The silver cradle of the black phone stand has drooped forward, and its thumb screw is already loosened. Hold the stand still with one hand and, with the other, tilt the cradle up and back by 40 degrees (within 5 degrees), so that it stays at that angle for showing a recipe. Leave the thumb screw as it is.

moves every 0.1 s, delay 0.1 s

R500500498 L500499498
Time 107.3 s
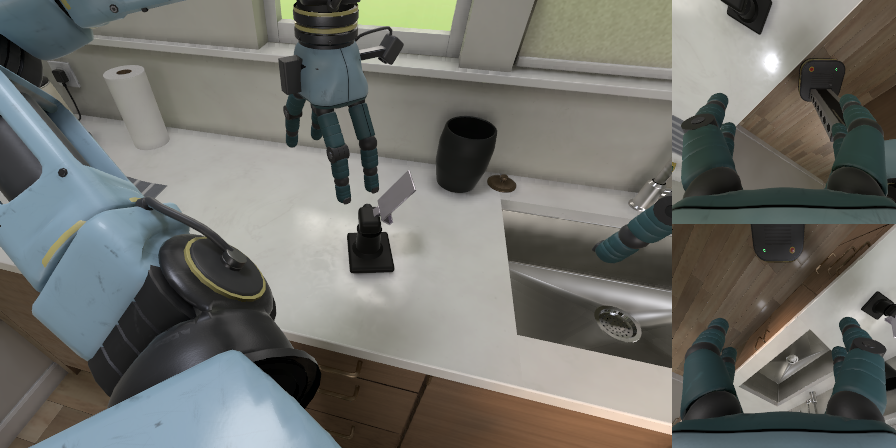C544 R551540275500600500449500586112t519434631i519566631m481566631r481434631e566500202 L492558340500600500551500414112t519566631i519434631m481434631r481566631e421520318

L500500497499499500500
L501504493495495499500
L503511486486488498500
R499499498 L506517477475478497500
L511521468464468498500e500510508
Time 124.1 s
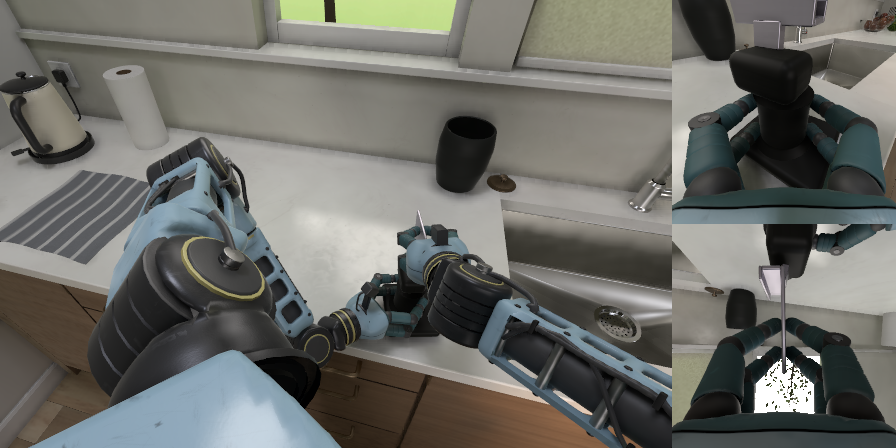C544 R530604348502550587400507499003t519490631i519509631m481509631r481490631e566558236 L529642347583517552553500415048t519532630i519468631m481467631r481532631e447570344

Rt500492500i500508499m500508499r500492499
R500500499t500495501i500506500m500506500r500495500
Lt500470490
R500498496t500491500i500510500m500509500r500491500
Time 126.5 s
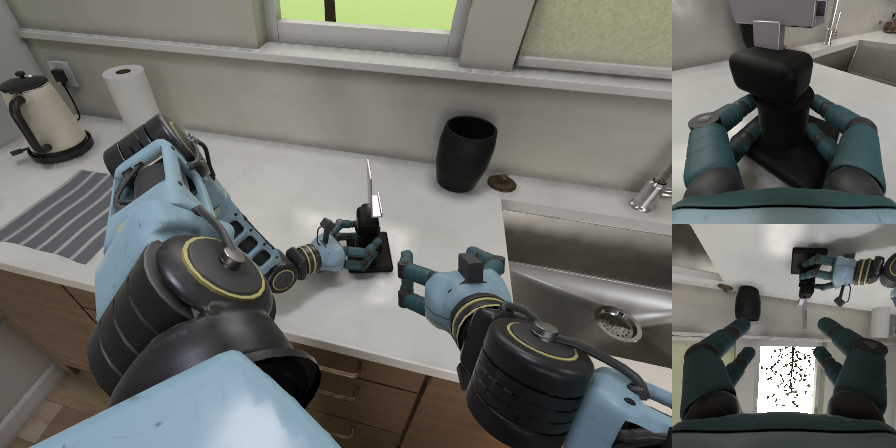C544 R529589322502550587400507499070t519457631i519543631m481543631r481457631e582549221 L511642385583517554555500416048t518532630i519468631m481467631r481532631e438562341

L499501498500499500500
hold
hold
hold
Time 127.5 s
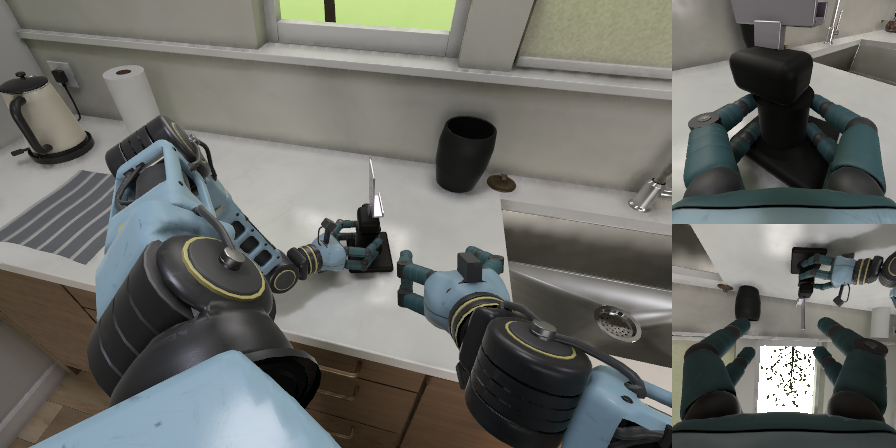C544 R529589323502550587400507499070t519457631i519543631m481543631r481457631e581550222 L511642385582517554555500417048t518532630i519468631m481467631r481532631e438562342

hold
L499498499
hold
hold
hold
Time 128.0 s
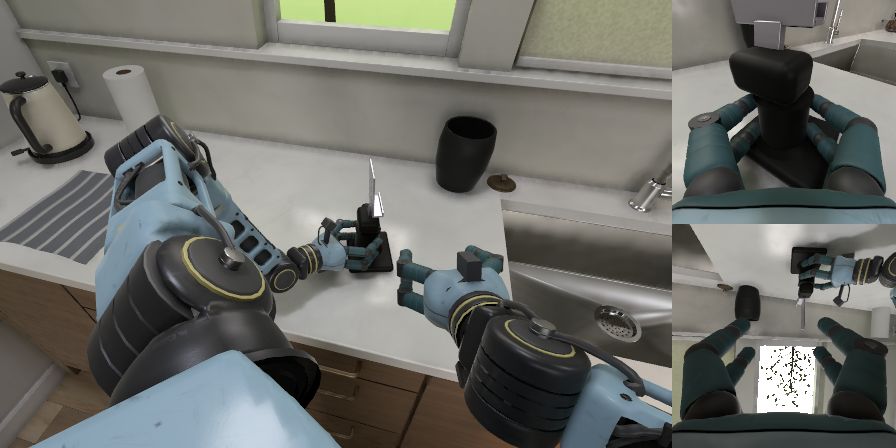C544 R529589323502550587400507498070t519457631i519543631m481543631r481457631e581549222 L511642385582518554555500417048t518532630i519468631m481467631r481532631e438561342

hold
L500498498
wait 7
Lt500472491i500547476m500546477r500456479
L499499498500500500500t500486497i500525493m500525493r500477494
Lt500501500i500499500m500499500r500501500
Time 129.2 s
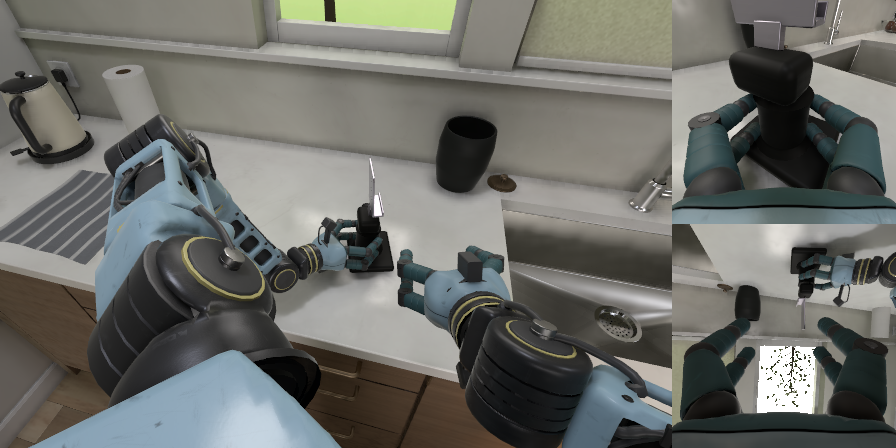C544 R529589322502550587400507499070t519457631i519543631m481543631r481457631e581549222 L511642385582518554555499417048t518532630i519467631m481467631r481532631e438561341

Lt500502500i500497500m500498500r500502500
Lt500504500i500496500m500496500r500504500
Lt500506500i500494500m500494500r500507500
L500499499t500506500i500494500m500493500r500507500
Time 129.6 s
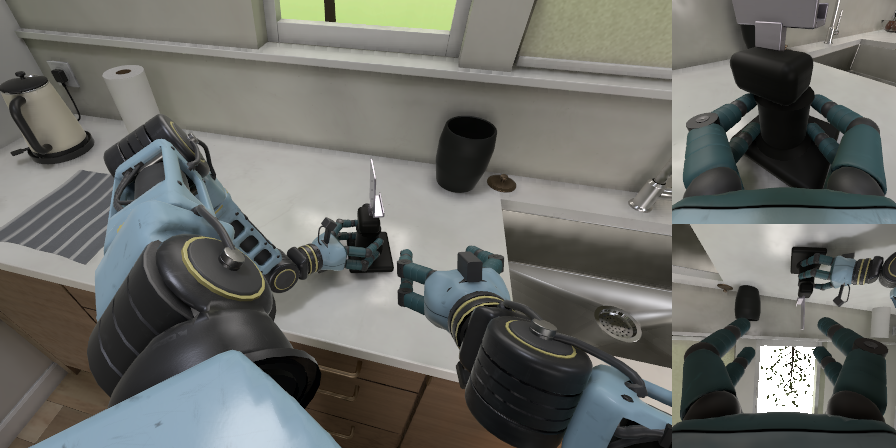C544 R529589323502550587400507499070t519457631i519543631m481543631r481457631e581549222 L511641385582518554555500417055t518536630i519464631m481464631r481535631e438561342

L500499499i500496500m500496500r500505500
Lt500501500i500499500m500499500r500501500
L494499495t500511500i500488500m500489500r500511500
L485499489501500500500t500514500i500486500m500487500r500514500
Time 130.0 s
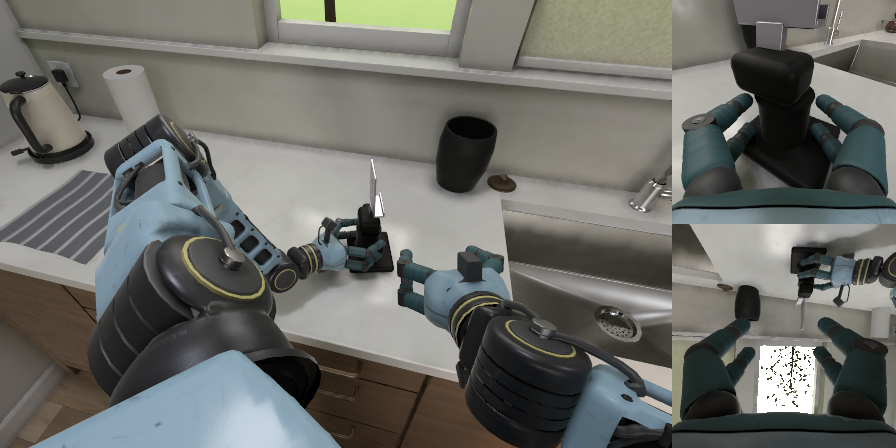C544 R529589323502550587400507499070t519457631i519543631m481543631r481457631e581549222 L511641385582518554555499417067t518542631i519459631m481458631r481541631e438561342

L474497481t500512500
L465493475t500506500r500507500
L460489472
L458485471
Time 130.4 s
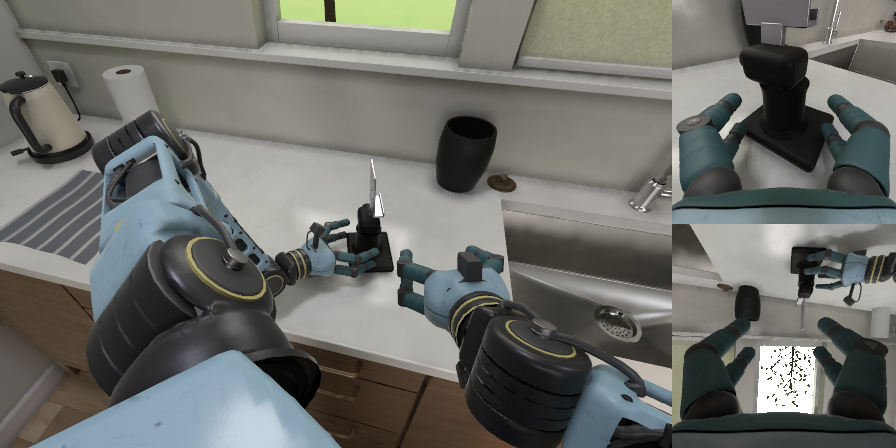C544 R529589323502550587400507498070t519457631i519543631m481543631r481457631e581549222 L502640379582518555555500417091t518554631i519447631m481447631r481553631e434557340

L459482471
L460479472
L463478474
L467479477
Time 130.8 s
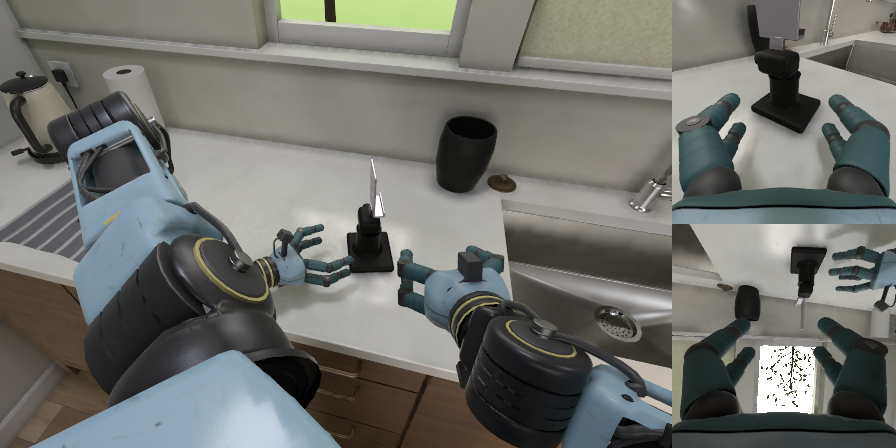C544 R529589323502550587400507498070t519457631i519543631m481543631r481457631e582550222 L488634370582518555556500417092t518554631i519446631m481447631r481554631e428548336

L474482481
L481486486
L488491491
Le496497496
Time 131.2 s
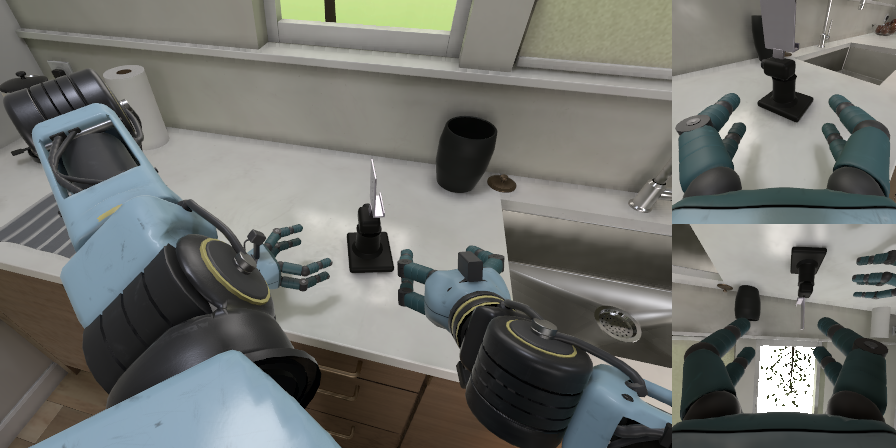C544 R529589323502550587400507499070t519457631i519543631m481543631r481457631e582550222 L479629364582518555556500417092t518554631i519446631m481447631r481554631e425543333

hold
L500499498
hold
hold
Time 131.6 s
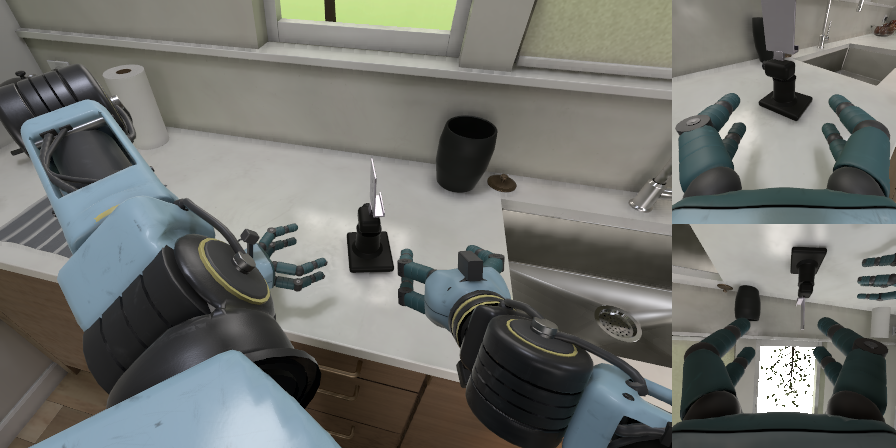C544 R529589323502550587400507498070t519457631i519543631m481543631r481457631e582549222 L479628364582517555555500417092t518554631i519446631m481447631r481554631e424542332

hold
hold
hold
hold
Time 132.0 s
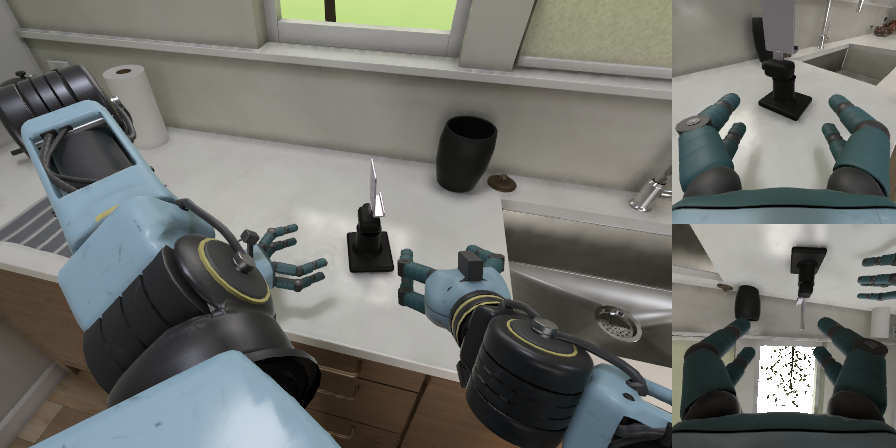C544 R529589323502550587400507499070t519457631i519543631m481543631r481457631e582549222 L479628364582517554555500417092t518554631i519446631m481447631r481554631e424542332

hold
hold
hold
hold
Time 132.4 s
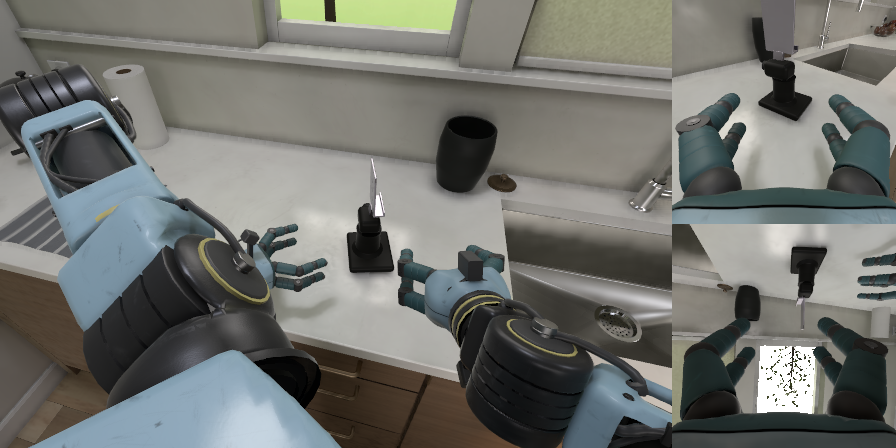C544 R529589323502550587400507499070t519457631i519543631m481543631r481457631e582549222 L479628364582517554555500417092t518554631i519446631m481447631r481554631e424542332

done
